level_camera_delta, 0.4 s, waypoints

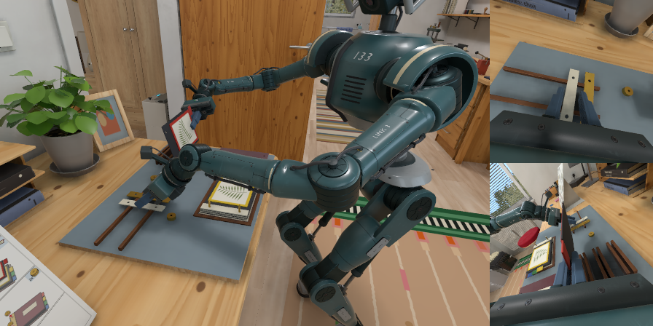R -171 352 889, -15 37 -92, -93 26 25, 4. L -248 439 589, -71 69 16, 22 0 98, 29. Base. Camera 1255, 1 48 88, 100 -3 0

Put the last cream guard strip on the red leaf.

R548496462495505460496 L500511500500500500500 B500500500
